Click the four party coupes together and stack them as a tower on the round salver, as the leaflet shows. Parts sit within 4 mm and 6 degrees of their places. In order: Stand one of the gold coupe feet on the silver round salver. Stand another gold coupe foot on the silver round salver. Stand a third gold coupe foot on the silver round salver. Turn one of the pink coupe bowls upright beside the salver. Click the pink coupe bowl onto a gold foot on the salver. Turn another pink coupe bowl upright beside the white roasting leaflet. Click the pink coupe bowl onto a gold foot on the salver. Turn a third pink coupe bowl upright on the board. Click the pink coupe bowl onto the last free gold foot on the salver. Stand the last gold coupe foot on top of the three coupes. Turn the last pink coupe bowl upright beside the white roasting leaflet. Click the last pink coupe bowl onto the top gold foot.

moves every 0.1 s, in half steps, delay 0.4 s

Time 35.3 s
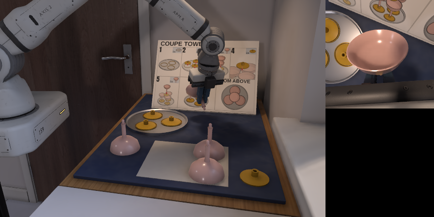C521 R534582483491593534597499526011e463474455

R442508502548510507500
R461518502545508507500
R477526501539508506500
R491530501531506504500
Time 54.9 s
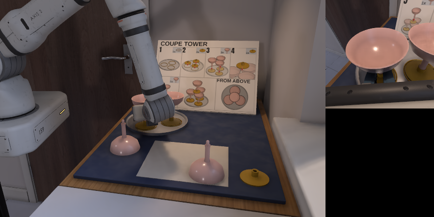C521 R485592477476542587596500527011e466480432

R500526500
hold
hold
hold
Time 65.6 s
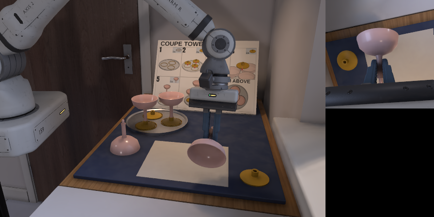C521 R531581402493597476404500529011e459471430

R503534498450472504500
R503538498451472501500
R504542500456472498500
R506540501459474496500
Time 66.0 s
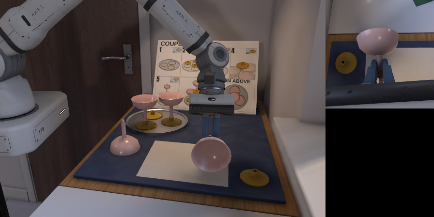C521 R531586402494583444401500510011e464475440

R503536501468480495500
R502528499476486496500
R502514499
R500504500494498499500
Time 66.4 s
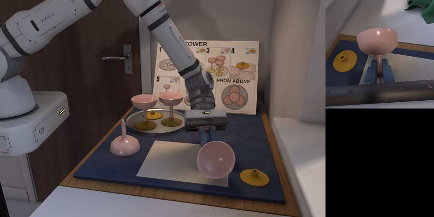C521 R532594402508560420400500491011e470483447

hold
R498500501500500500500
R500500500
R500502500
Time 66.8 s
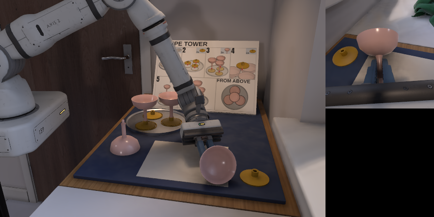C521 R533599402516548414402500482011e474491451

R499504498500500500513
hold
hold
R500500500
R500500500503500501500
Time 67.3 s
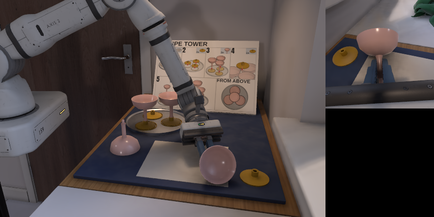C521 R532599402516548414402500482011e474491451

R501500502511500502500
R498500501522500505500
R497502502538500507500
R498502504549500509500
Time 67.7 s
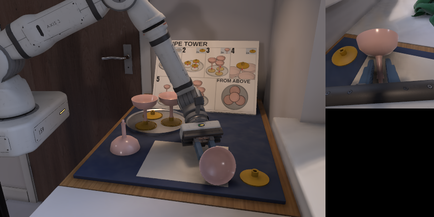C521 R532599402516548414402500482024e474492451

R499500503554500510500
R500502504554500510500
R499502506554500510500
R499502506554500510500
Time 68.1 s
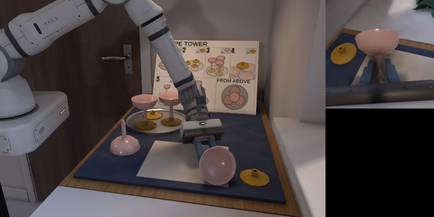C521 R532600402514560422402500482024e472487448

R499502506554500510500
R499502506553500509500
R500504507550500508500
R502502506543500508500
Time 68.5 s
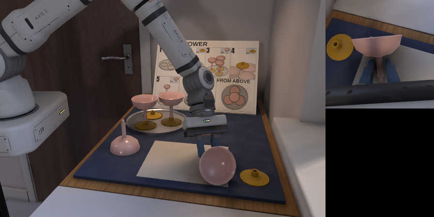C521 R532600403509586449402499482024e466479439

R500502504532500505500
R500500504521500503484
R498502504511500502500
hold
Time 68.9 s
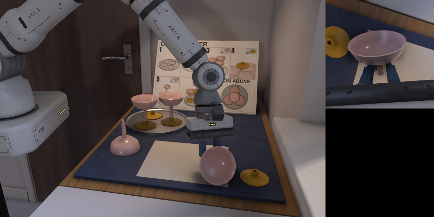C521 R532601404503598483402500483024e464478429

hold
hold
hold
R500498500500500500496
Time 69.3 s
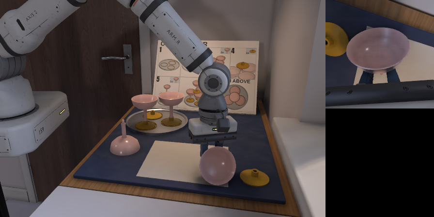C521 R532601405500600499402500483019e465480424

hold
R500498500500500500504
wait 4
R498476501
R497448502
R495416508
R491400515
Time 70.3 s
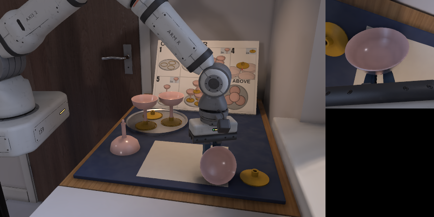C521 R532601405499600500402499483011e465481424

R486398533500498500500
R476406551497496499500
R469426570489490498500
R462442582481486496500
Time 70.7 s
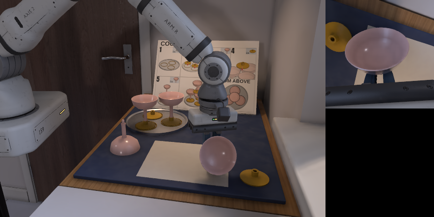C521 R532592405500600500402500483011e461475425

R459460591475484495500
R457470592475482495500
R456480595477482494500
R458484596478482492500
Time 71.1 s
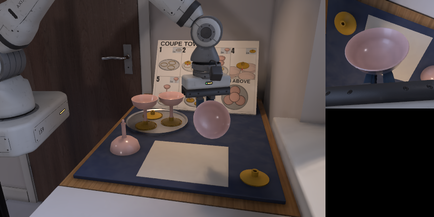C521 R528573415501600496402500479011e451462433

R456488598477482491500
R458492596477482491500
R458496596477482491500
R458500596476482489500
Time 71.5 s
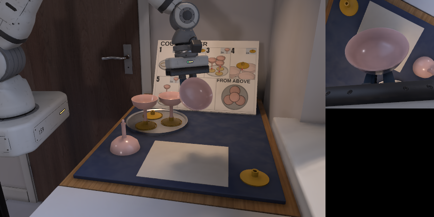C521 R519566433507598480405500468011e441452446

R458502596477482486500
R458504596476480485500
R458508596475478483500
R459514595474476481500
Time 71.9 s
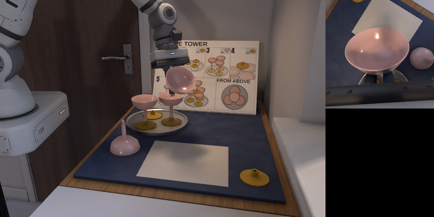C521 R510564453517592466410500456011e432448458

R461522592471474478500
R464528585469472475500
R470540572469470470500
R479548556471470469500
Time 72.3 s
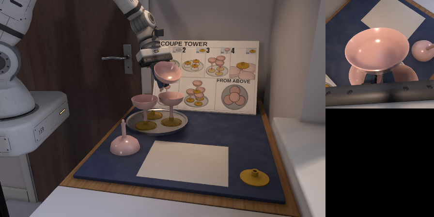C521 R502565473532583454418500443011e427448471

R486560538475472469500
R494566523481476474500
R498562511489484483500
R500548504
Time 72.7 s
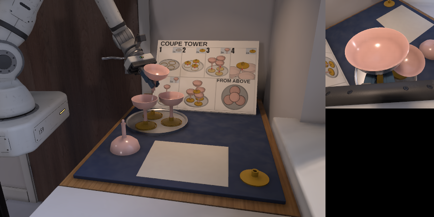C521 R494571491555564447430500428011e426454488

R500526500499498498500
R499510498
hold
hold
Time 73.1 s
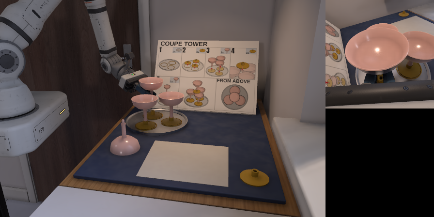C521 R492584497574545449443500418011e431468505

R503504501
R504510500
R504514500
R502514499
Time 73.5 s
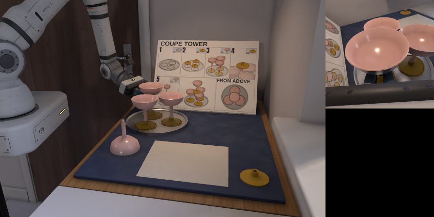C521 R492587497574544450444500417011e433471507

R500514500
R498516501
R500516500
R500514500
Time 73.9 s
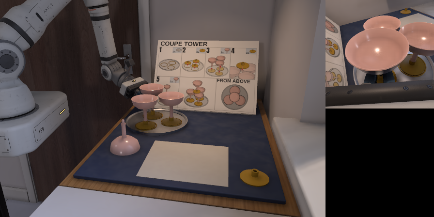C521 R493589497574544450444500417011e434473508

R500514500
R500520500
R500524500
R500528500
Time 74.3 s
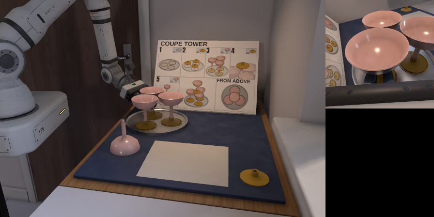C521 R493592497574544450444500417011e435475509

hold
hold
hold
hold
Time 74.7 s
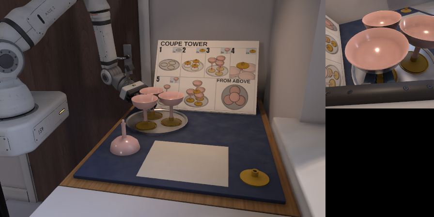C521 R493592497575542449444500417011e435477510

R502516499
R502508499
R502502499
R500494500
R500490500
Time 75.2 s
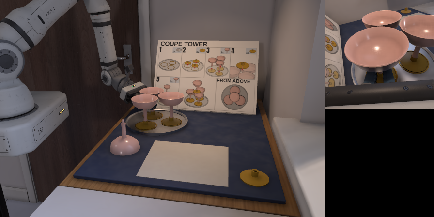C521 R493593497575541449444500417011e436478511

R500488500
hold
hold
hold
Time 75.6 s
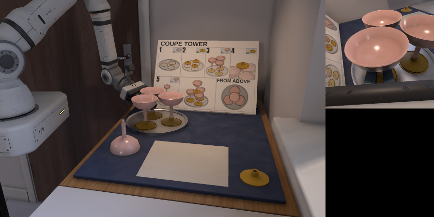C521 R493593497575544450444500417011e435476510

R498504501498500497500
R498506501495500496500
R498508501
R500504500499500498519
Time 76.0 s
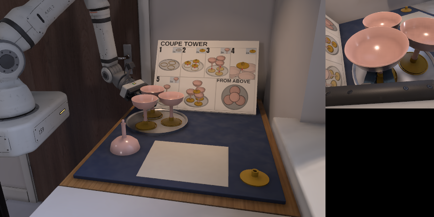C521 R493591497574544450444500417011e435474509

hold
hold
hold
hold
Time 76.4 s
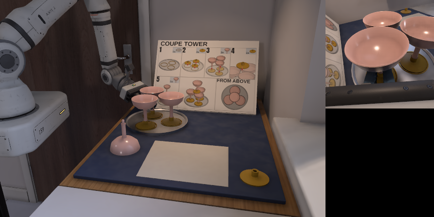C521 R493592497575542449444499417011e435477510

hold
hold
hold
R480500513500500500510
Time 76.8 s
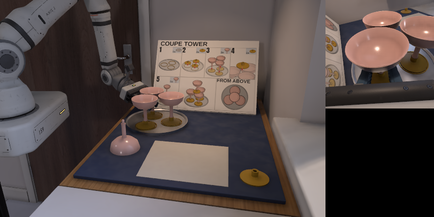C521 R493592497575542449444500417030e435477510

R456496528
R429486546501500502500
R418474550503500505500
R428458539507500510500
R448444519509500513500
R479430490512500518500
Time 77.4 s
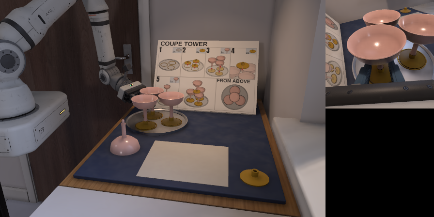C521 R489592499575542449444500417040e432477513

R504422466513500520500
R528424444514500522500
R544434431513498520500
R554446425512498518500
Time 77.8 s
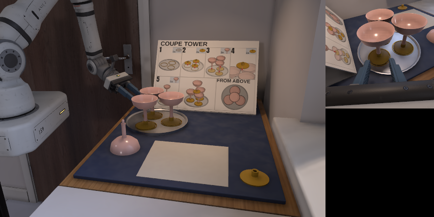C521 R475584507573548451444500417040e419467512

R558454420511498517500
R560464416510500515500
R563470414510500515500
R563476414509500513500
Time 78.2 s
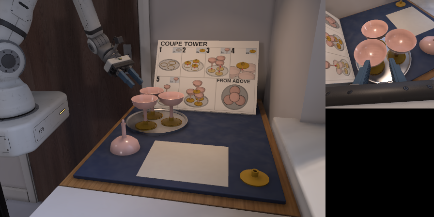C521 R479570498565562457445499416040e415450489

R563480414510498512500
R564486411509500513500
R566490410509500513500
R567494412508500512500
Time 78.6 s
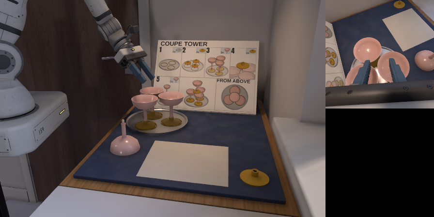C521 R491562481557573462446499416040e415443471

R565496413508498512500
R564498411508498512500
R564502411508498512500
R567506412508498512500
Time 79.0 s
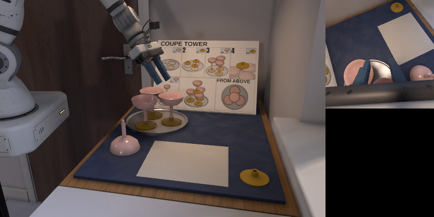C521 R504559463550580468446500416040e417441460

R565508413506498513500
R565512413505498511500
R565516413507498510500
R565524413508500512500
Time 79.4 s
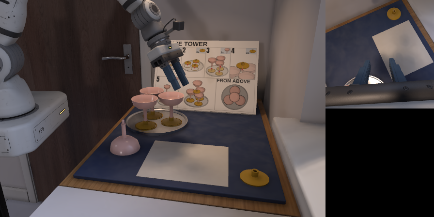C521 R518558444543586473447500415040e425444452

R563530414508500512500
R561538418505498508500
R559546419503498505500
R555560426
